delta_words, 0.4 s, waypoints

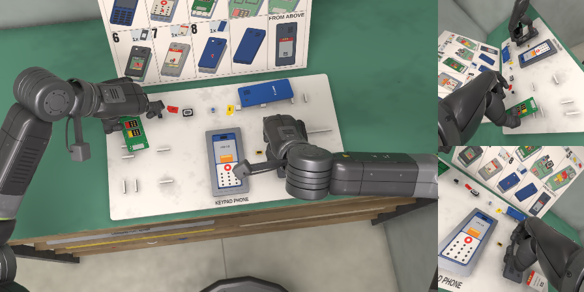R 97 855 267, -8 100 0, -9 -1 100, 6, tips 17 31 107, 18 60 108, 6 44 74, -10 40 66, -21 39 59. L -169 806 303, 0 100 0, -92 0 -38, 30, tips 16 -16 107, 16 -78 108, 6 -43 74, -10 -40 66, -22 -39 59. Base. Camera 892, 0 95 30, 100 1 0

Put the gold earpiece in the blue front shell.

R left 12 down 12 near 2 cw 2 close 1t500502500i500500500m500500500r500500501l499500500 L right 0 open 1t499500500i500500500m500500500r500500500l500499500 B500500500
